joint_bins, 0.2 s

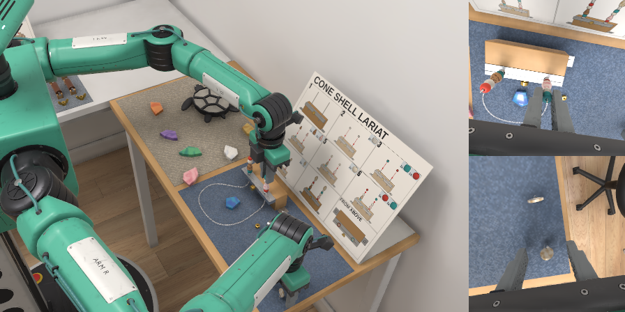R joints 108 77 -121 109 -91 76 -155, 497 -473 31, 0 -1 -100, 10 -99 1, 54. L joints 93 -13 -91 59 -87 90 -102, 590 -212 117, 0 0 -100, 10 -100 0, 13. Torso joints 551. Base. Camera 147 -953 1025, 31 65 -70, 91 -42 1

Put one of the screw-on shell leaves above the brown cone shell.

126 128 128 127 127 126 128 125 128 128 128 128 128 128 128 0 128 128 128 128
